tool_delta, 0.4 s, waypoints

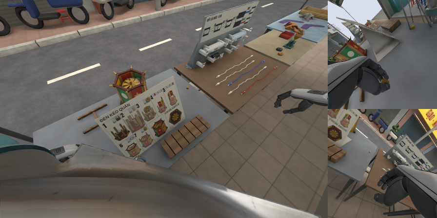R 540 410 282, 1 100 3, -36 -2 93, 21, tips 15 29 124, 24 65 125, 6 65 125. L -414 582 108, 0 100 0, -75 0 -66, 9, tips 15 -33 124, 24 -55 125, 6 -59 126. Base. Head 15 56. Camera 648, 0 83 56, 100 0 0

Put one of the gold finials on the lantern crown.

R500500500500500500501t500500500i500500500m500500500 L446407385500500460491t501489497i499504498m499506498 B500500500 E499500
